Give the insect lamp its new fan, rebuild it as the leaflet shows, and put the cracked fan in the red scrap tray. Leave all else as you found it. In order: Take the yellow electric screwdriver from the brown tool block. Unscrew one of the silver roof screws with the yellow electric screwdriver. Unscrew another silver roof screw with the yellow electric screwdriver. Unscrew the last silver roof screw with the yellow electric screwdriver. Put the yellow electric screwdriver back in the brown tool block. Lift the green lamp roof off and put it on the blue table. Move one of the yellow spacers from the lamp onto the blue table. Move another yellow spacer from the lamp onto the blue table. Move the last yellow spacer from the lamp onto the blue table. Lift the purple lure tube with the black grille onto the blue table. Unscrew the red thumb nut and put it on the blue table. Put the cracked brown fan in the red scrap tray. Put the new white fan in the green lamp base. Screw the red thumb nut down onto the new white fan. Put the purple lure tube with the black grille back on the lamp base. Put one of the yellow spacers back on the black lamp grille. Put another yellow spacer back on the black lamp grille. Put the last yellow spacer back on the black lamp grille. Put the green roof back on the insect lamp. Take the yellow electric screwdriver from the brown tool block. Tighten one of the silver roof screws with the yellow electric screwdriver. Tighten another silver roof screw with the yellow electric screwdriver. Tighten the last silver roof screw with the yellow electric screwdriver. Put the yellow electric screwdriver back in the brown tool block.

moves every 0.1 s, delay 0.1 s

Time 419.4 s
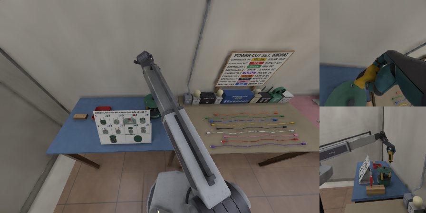C549 R487626437498600501551500586036t513519622i522569623m504569623r492528564l483531556e486582389

R501502501
R501500501
R501499500
hold
hold
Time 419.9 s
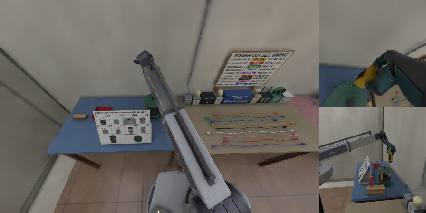C549 R487626437498600501551500586036t513519622i522569623m505570623r492528564l483531556e486582389

hold
R501502500
R501504500
R501505500
R501504500
R501502501
R501500501
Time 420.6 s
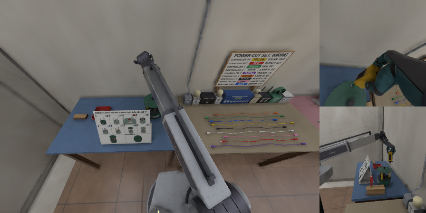C549 R487626437498600501551500586036t513519622i522569623m505570623r492528564l483531556e486582389

R501499500
Rt509542482i498478493
hold
hold
R501499500500497500500
